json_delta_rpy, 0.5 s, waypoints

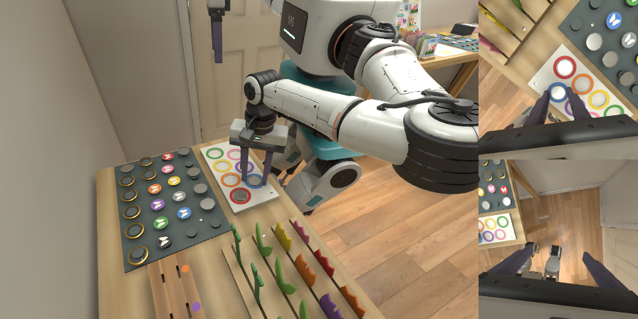R 348 -134 1030, 0 0 -100, 0 -100 0, 128. L 284 276 828, 0 0 -100, 93 -38 0, 45. Base. Camera 398 703 1285, -12 -74 -67, -99 14 2

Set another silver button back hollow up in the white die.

{"right": {"position": {"x": -0.1, "y": 0.5, "z": 0.1}}, "left": {"position": {"x": 21.1, "y": 9.5, "z": 24.0}, "rotation": {"roll": 0.2, "pitch": 0.0, "yaw": -0.1}}, "base": {"forward": -0.4, "left": -0.1, "turn_left": 0.0}}
